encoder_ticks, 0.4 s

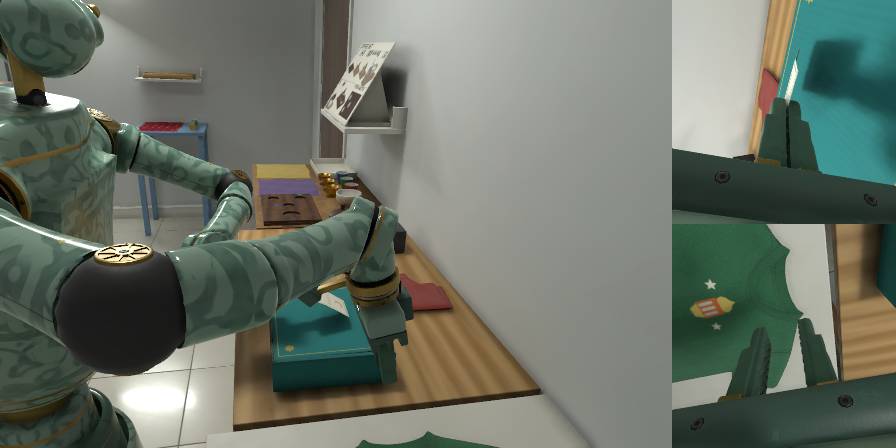R joints 104 45 -97 90 111 -92 -107, 597 -265 159, 20 -1 -98, 0 100 -1, 26. L joints 77 14 -99 114 43 -126 52, 523 6 129, 91 2 -42, -42 1 -91, 0. Torso joints 259. Base. Camera 424 -746 572, 18 91 -37, 98 -17 4
3230,2564,947,3071,3308,999,834,26,2927,2205,922,3341,2540,620,2639,0,259,0,0,2048

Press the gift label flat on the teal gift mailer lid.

3232,2537,944,3067,3317,989,861,26,2927,2211,914,3338,2529,634,2638,0,259,0,0,2048
